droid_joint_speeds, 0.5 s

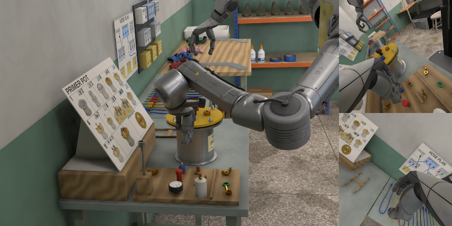R joints 71 95 -72 114 -105 52 -136, 562 -371 302, 0 0 -100, 100 1 0, 44, tips 14 20 134, 26 81 135, 7 81 136, -11 44 71. L joints 35 57 -32 110 96 -77 -49, 553 249 153, 0 0 -100, 7 100 0, 0, tips 18 -39 123, 19 -63 124, 7 -47 73, -11 -45 64. Torso joints 812. Base. Camera 365 1463 687, 18 -92 -34, -98 -17 -6

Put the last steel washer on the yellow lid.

[0.00, 0.00, 0.00, 0.00, 0.00, 0.00, 0.00, 0.57, 0.000, 0.000, 0.000, 0.000, 0.000, 0.000, 0.000, 0.000, 0.000, 0.000, 0.000, 0.000, 0.38, -0.26, -0.11, -0.10, -0.07, -0.09, 0.31, 1.00, 0.000, 0.000, 0.000, 0.000, 0.000, 0.000, 0.000, 0.000, 0.000, 0.000, 0.000, 0.000, 0.000, 0.000, 0.000, 0.000]
